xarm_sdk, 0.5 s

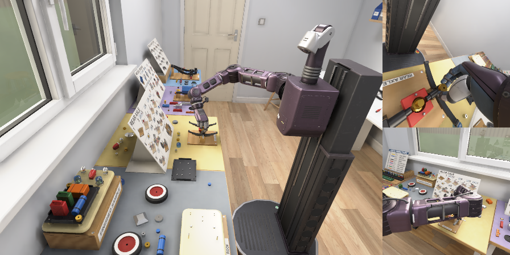R 461 -172 93, 0 1 -100, -48 88 1, 17, tips 13 24 105, 20 53 106, 6 53 106, -8 34 55, -18 33 50. Base. Camera 489 914 734, 3 -86 -50, -100 -5 3
arm.set_servo_cartesian([460.5, -171.7, 92.9, 179.5, 0.3, -151.3])
arm.set_gripper_position(175)
arm.move_thumb(13.4, 24.0, 104.8)
arm.move_index(19.6, 53.5, 105.6)
arm.move_middle(5.6, 53.0, 105.6)
arm.move_ring(-7.9, 33.6, 54.9)
arm.move_little(-17.5, 32.7, 50.2)
base.move(0.0, 0.0, 0.0)

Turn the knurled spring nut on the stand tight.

arm.set_servo_cartesian([460.0, -171.8, 92.5, 180.3, -0.2, -175.3])
arm.set_gripper_position(0)
arm.move_thumb(13.4, 36.0, 100.8)
arm.move_index(19.7, 50.4, 103.8)
arm.move_middle(5.4, 49.8, 103.0)
arm.move_ring(-7.9, 33.6, 52.1)
arm.move_little(-16.7, 32.8, 46.9)
